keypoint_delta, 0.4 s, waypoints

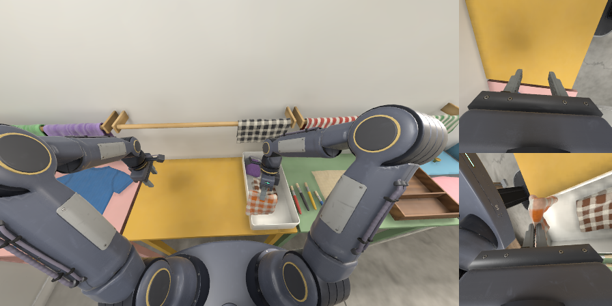R 139 602 286, -11 91 -40, 26 41 87, 3. L -345 592 366, -1 100 9, 4 9 -100, 55. Base. Head -3 49. Camera 804, 0 75 66, 100 0 0

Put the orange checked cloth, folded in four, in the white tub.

R534512504517488480508488471 L500500500 E499500
